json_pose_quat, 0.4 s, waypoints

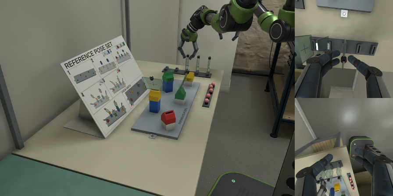R 397 -413 181, -4 10 -99, -99 -10 3, 54, tips 0 -36 145, 12 35 146, -12 35 146. L 535 -188 104, 0 0 -100, 97 26 0, 18, tips 0 18 145, 12 -17 146, -12 -17 147. Base. Camera -48 1041 550, 51 -72 -47, -82 -57 0
{"right": {"position": [0.397, -0.413, 0.181], "rotation": [0.021, -0.741, 0.670, 0.048], "gripper": 0.054, "thumb": [0.000, -0.036, 0.145], "index": [0.012, 0.035, 0.146], "middle": [-0.012, 0.035, 0.146]}, "left": {"position": [0.535, -0.188, 0.104], "rotation": [0.000, -0.608, -0.794, 0.002], "gripper": 0.018, "thumb": [0.000, 0.018, 0.145], "index": [0.012, -0.017, 0.146], "middle": [-0.012, -0.017, 0.147]}, "base": [0.000, 0.000, 0.000]}

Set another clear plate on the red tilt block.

{"right": {"gripper": 0.055}, "left": {"position": [0.535, -0.189, 0.087], "rotation": [0.001, -0.608, -0.794, 0.002], "gripper": 0.017, "thumb": [0.000, 0.016, 0.146], "index": [0.012, -0.015, 0.146], "middle": [-0.012, -0.015, 0.147]}}
